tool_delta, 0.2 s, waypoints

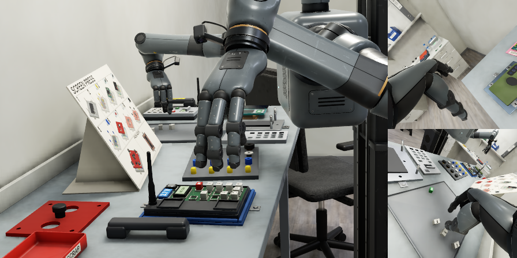R -119 382 1960, 2 100 -5, 22 -5 -98, 11, tips 16 27 124, 25 65 125, 6 43 75, -13 40 67. L 31 212 784, 1 100 -2, 41 2 91, 96, tips 17 13 122, 29 -106 123, 6 -107 125, -18 -107 121. Base. Camera 460, -1 23 97, 100 6 0

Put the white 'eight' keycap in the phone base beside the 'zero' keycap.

R500500503501502481501t500500500i499500500m500500500r500500500 L500500500t500500500 B500500500
